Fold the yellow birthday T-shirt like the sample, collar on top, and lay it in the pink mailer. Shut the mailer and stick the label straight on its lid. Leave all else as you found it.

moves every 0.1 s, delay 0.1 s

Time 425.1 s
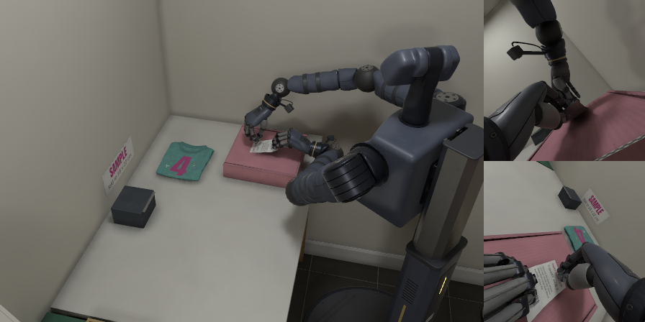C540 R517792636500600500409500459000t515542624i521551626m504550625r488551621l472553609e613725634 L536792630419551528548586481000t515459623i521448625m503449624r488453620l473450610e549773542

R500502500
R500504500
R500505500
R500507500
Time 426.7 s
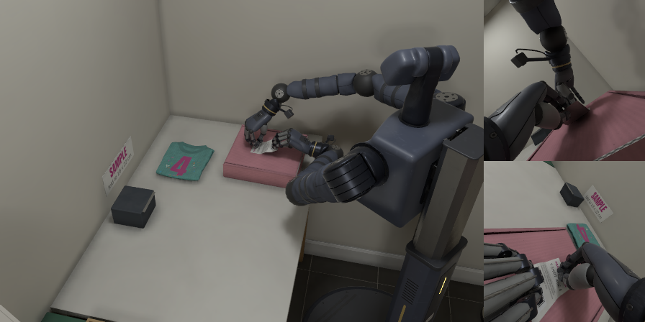C540 R517798636500600500409500459000t514541624i521551626m504550625r488551621l472553609e612729633 L536792631419551528548586481000t514459623i521448624m503449624r488453620l473450610e549773543

R500505499t501506498i499496499m500498500
Rt502513496i499493497m500497499
Rt502518493i499491496m500496498
R500505500
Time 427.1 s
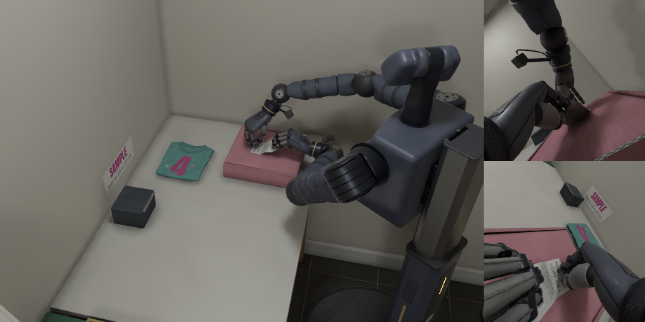C540 R517798636500600500409500459000t514543624i521550625m504549625r488551621l472553609e612729633 L536792630419551528548586481000t514459624i521448624m503449624r488453620l473450610e549773543

Rt503516494
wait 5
L500499500t500494498i500504499m501504498
L500498500t501500500i500501500m500501500
L502497500t500502500i500498500m500498500r500498500l500498500
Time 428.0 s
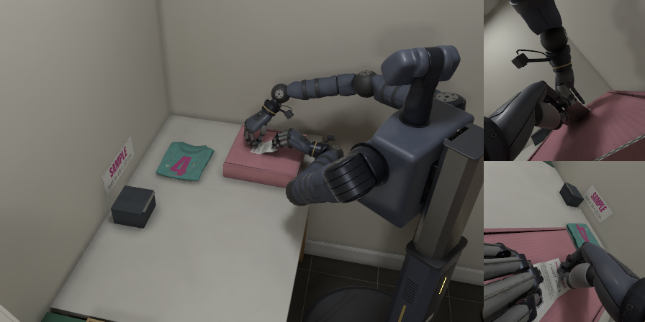C540 R517798636500600500409500459000t514544624i522550625m504549625r488551621l472553609e612729633 L536792630419551528548586481000t514459624i521448624m503449625r488453620l473450610e549773542

L504496499t500503500i500497500m500497500r500497500l500497500
L507495498t499503500i500495500m500495500r500495500l500495500
Rt503515494 L510494498t500503499i500494500m500492500r500491500l500491500
L513492497t500502499i500495501r500491501
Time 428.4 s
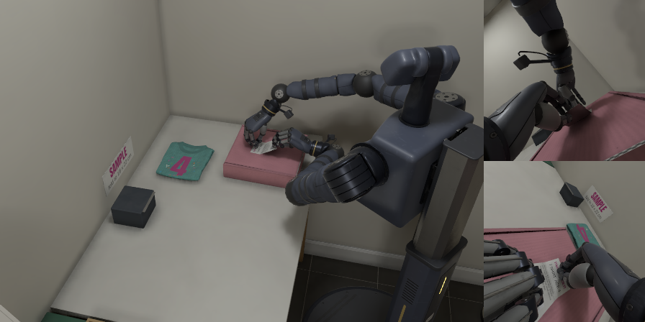C540 R517798636500600500409500459000t514544624i522550625m504549625r488551621l472553609e612729633 L537791630419551528548586481008t514467625i521444624m503445625r488449620l473446609e549773542

L514491497500500499500r500491501l500494500
L513492498t501499499i500498501m501498501l499495500
L509494498499500499500
L506495499i500499500
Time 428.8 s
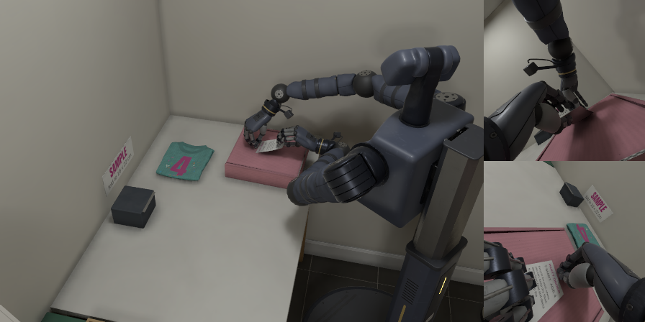C540 R517798636500600500409500459000t514544623i522550625m504550625r488551621l472553609e612729632 L542787629419552528548585481014t515468624i521440625m504439625r488439621l473437609e550773543

L504496499
L502497500
L501499500
hold
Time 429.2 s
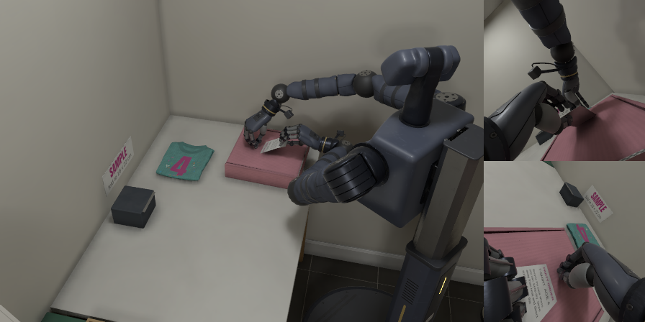C540 R517798636500600500409500459000t514544623i522550625m504550625r488551621l472553609e612729632 L544786628419553528549585480014t515468624i521439625m504439625r488439621l472436609e550773543

L500500500t500500501
Rt502506497i499495498m500498499
Rt501500499i500499499m499500500
Ri500499500m500500501
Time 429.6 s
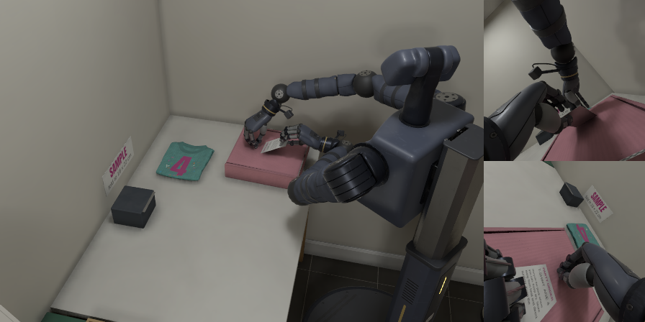C540 R517798636500600500409500459000t514543623i522550625m504550625r488551621l472553609e612729632 L544785628420553528549585480015t515468625i521439625m504439625r488439621l472436609e550773543

Rm501500500
Rm501500500 L499501501
hold
hold
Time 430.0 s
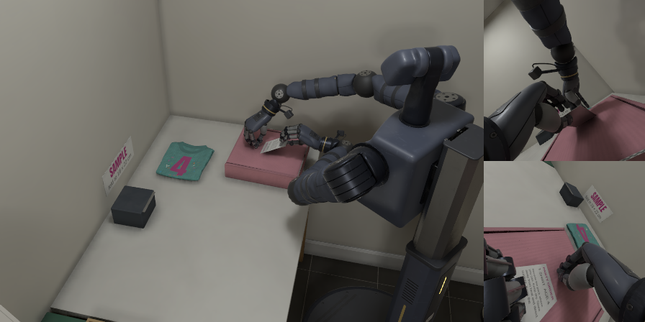C540 R517798636500600500409500459000t514541623i522550625m504550625r488551621l472553609e612729632 L544786628419552528549585480014t515468625i521439625m504439625r488439621l472436609e550773543

hold
R502503500 Lt500499500i500504500m500505500r500504500l500506500
R502501501
R501497502 Li500505500m500506500r500504500l500506500
R501493504 Li500505500m500506500r500504500l500506500
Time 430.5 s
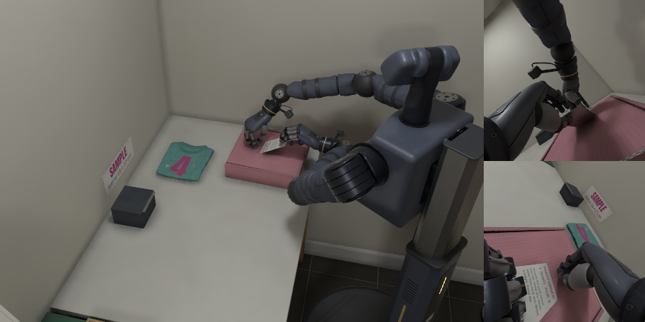C540 R517798636500600500409500459000t514542623i522551626m504550625r488551621l472553609e612729633 L544786628420553528549585480010t515467625i521442625m504443626r488442621l472441610e550773543

R500488505 Li500505500m500506500r500504500l500505500
R500486505 Li500505500r500504500
R501485506500501500500 Lt500496499i500501499m500500499r500507500l500504500
R501486506 Lt501490497i499502498m500500498
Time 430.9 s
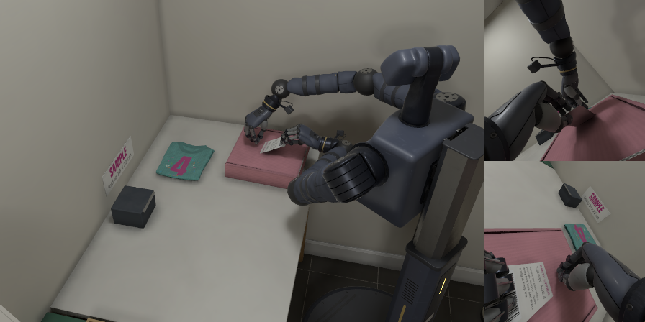C540 R517793639500600500409500459000t514542623i522551626m504550625r488551621l472553609e613726634 L544786628420553528549585480004t515467625i521448626m504449626r488447621l472447610e550773543

R501488505 Lt501485495i499504497m500502498
R501489504 Lt501485495i499505498r500501500
R500492503 Lt501488496i500506498m500503499
R500495502 Li500507497m501504498
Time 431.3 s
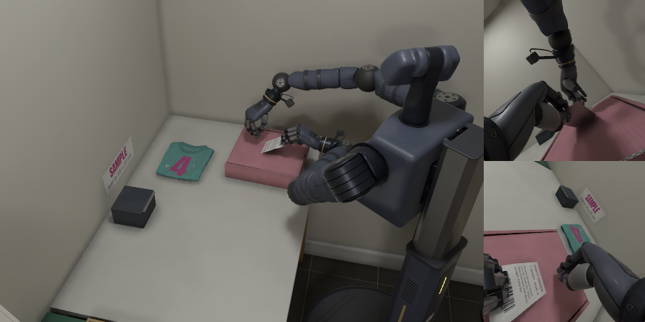C540 R518788641500600500408500460000t514542623i522551626m504550625r488551621l472553609e614724634 L544786628420553528549585480000t515460623i520448624m504448624r488452622l472449610e550773543

Ri499498499 Li500508497m501505498r500501500l500501500
hold
hold
Lt501489496
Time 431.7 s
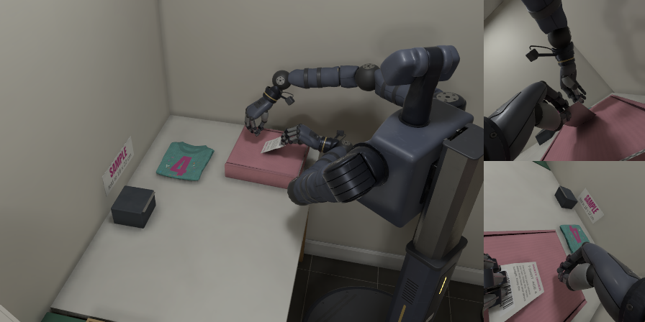C540 R518787641500600500408500460000t514542623i521551626m504550625r488551621l472553609e614724634 L544786628420553528549585480000t516460623i521449624m505449624r488452622l472450610e550773543

Lt501488496
hold
hold
hold
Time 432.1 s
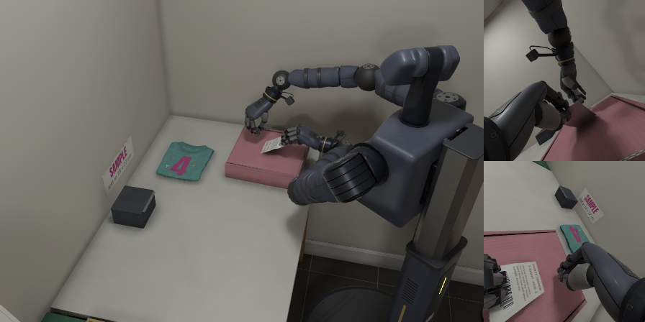C540 R518787641500600500408500460000t514542623i521551626m504550625r488551621l472553609e614724634 L544786628420553528549585480000t516460623i521449624m505449625r488452622l472450610e550773543

hold
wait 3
L500498500
L500497500
L500495500
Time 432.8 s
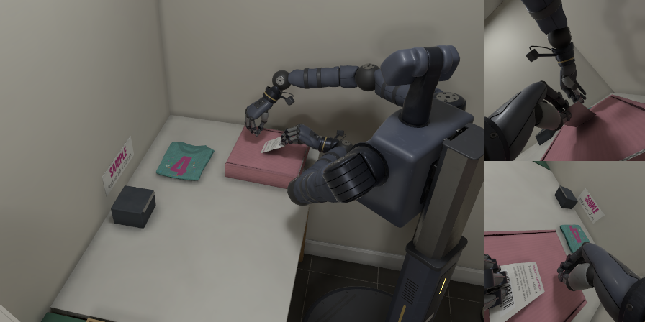C540 R518787641500600500408500460000t514542623i521551626m504550625r488551621l472553609e614724634 L544785628420553528549585480000t516460623i521449624m505449625r488452622l472450610e550773543

L499493500501499501500i499509497m500505498r500501500l500501500
L497492500e496495504
L496492500500499502500
L494492501500499502500
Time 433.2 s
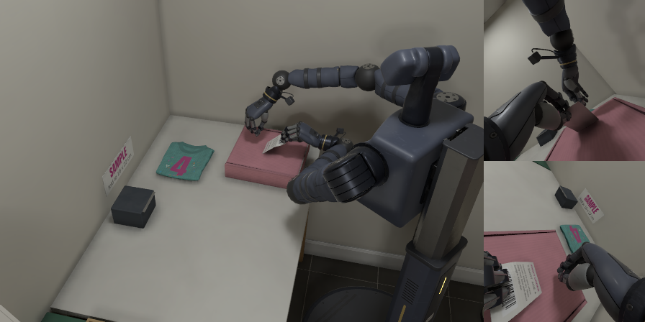C540 R518787641500600500408500460000t514542623i521551626m504550625r488551621l472553609e614724634 L543782628419551527548586482000t516460623i521449625m504449625r488453622l472451610e549771544

L493493501501499502500
L492495501501499502500
L491496501501499502500
L491498502501499502500
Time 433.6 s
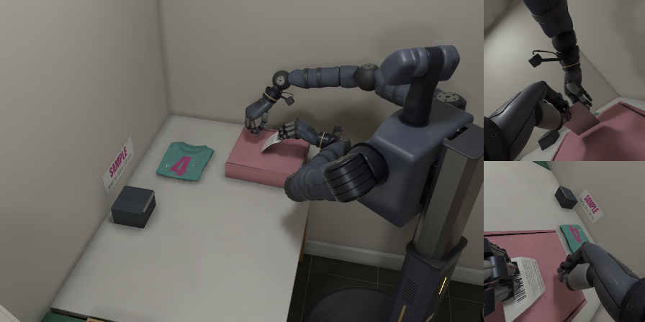C540 R518787641500600500408500460000t514542623i521551626m504550625r488551621l472553609e614724634 L540779629417549526546587483000t516460623i521449625m504450625r488453622l472451610e547770545

L491499502
L491500502500499501500
L493501502500499501500
L496501502500500501500
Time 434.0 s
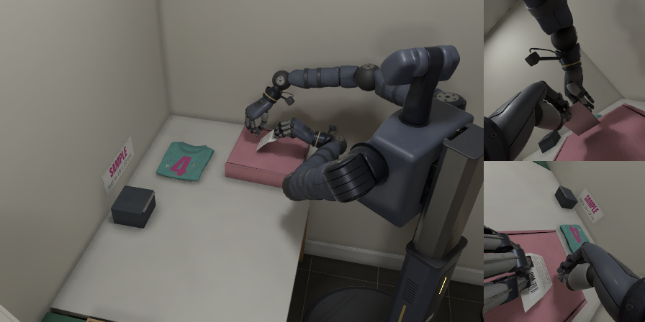C540 R518787641500600500408500460000t514542623i521551626m504550625r488551621l472553609e614724634 L536779630415547525544588484000t516460623i521449625m504450625r488453622l472451610e546770545

L498501501
hold
L499500500
hold
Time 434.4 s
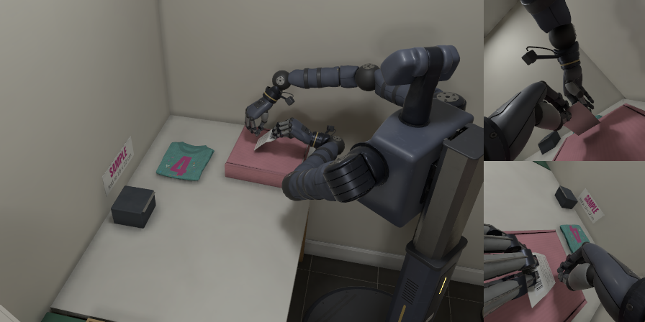C540 R518787641500600500408500460000t514542623i521551626m504550625r488551621l472553609e614724634 L535780630415546526543589484000t516460623i521449625m504450625r488453622l472451610e546770545

L500500500
hold
hold
L500500500
R499500499 L499502500
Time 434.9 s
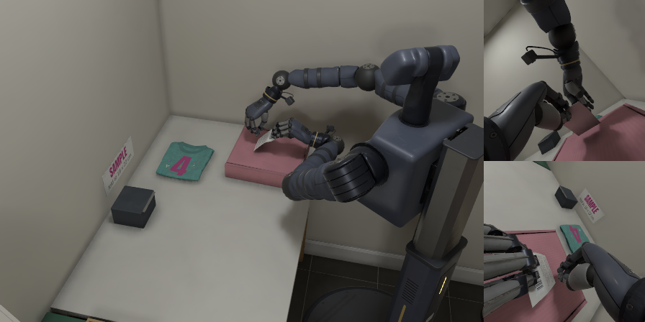C540 R518787641500600500408500460000t514542623i521551626m504550625r488551621l472553609e614724634 L535780630415546526543589484000t516460623i521449625m504450625r488453622l472451610e546770545

R499500498 L498504500
R499501498500501500500 L498505501500501500500
R500502497 L499507501
R500502496 L500509500500501500500
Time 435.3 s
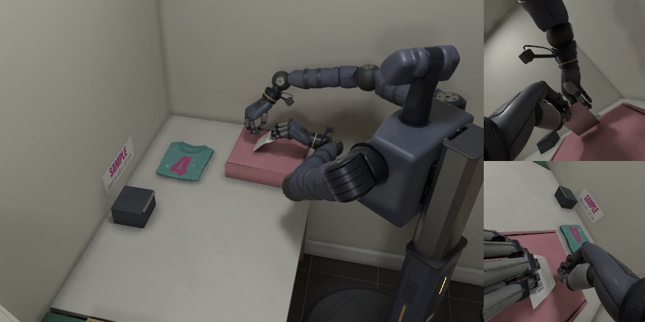C540 R517787640500600500408500461000t514542623i521551626m504550625r488551621l472553609e614724634 L534782631415546526543589484000t516460623i521449625m504450625r488453622l472451610e546770544

R501503495 L502508499500501499500
R501504495 L504507499
R501504494 L505507498500500499500
R502504495 L505508498500500499500
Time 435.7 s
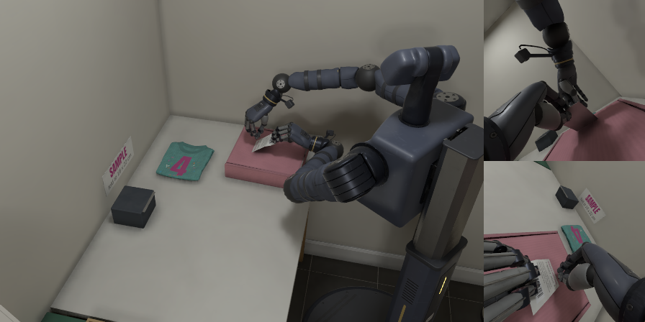C540 R518789638500600500408500461000t514542623i521551626m504550625r488551621l472553609e614724635 L536785630416547527544588484000t516460623i521449625m504450625r488453622l472451610e548772544

R502505496e502499501 L504508498499500498500
R502506496e500499501 L504507499499500498500
R501506496 L505507499499500498500
R501506497 L505508498
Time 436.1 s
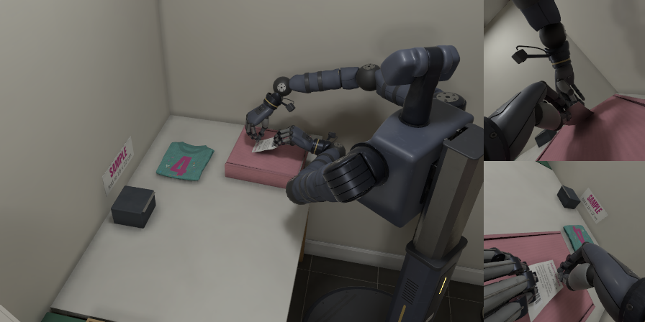C540 R518792636500600500408500461000t514542623i521551626m504550625r488551621l472553609e615724635 L538789630417550526547587482000t516460623i521449625m504450625r488453622l472451610e550773543

R502506498 L504507499500500498500
R502505498 L504506499
R501504498
R500502499 L501502499499500499500
